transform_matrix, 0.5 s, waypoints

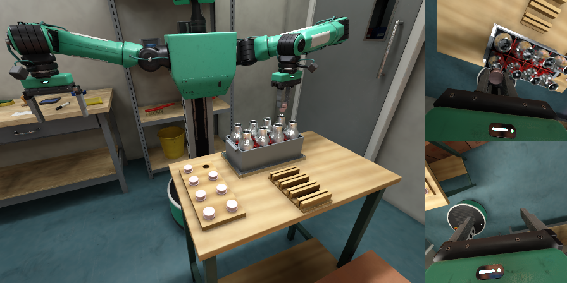R 440 -536 257, 0 0 -100, 0 -100 0, 110. L 475 224 208, 0 1 -100, 25 -97 -1, 30. Base. Camera 1134 -253 466, -85 23 -48, 29 96 -4
right matrix: 1.000 -0.001 -0.002 0.440 -0.001 -1.000 0.002 -0.536 -0.002 -0.002 -1.000 0.257; gripper: 0.110
left matrix: 0.969 0.248 0.004 0.475 0.248 -0.969 0.006 0.224 0.006 -0.005 -1.000 0.208; gripper: 0.030
base: 0.000 0.000 0.000

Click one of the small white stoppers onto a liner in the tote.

right matrix: 1.000 -0.001 -0.002 0.440 -0.001 -1.000 0.000 -0.536 -0.002 0.000 -1.000 0.257
left matrix: 0.969 0.248 0.004 0.475 0.248 -0.969 0.006 0.223 0.006 -0.005 -1.000 0.183; gripper: 0.000
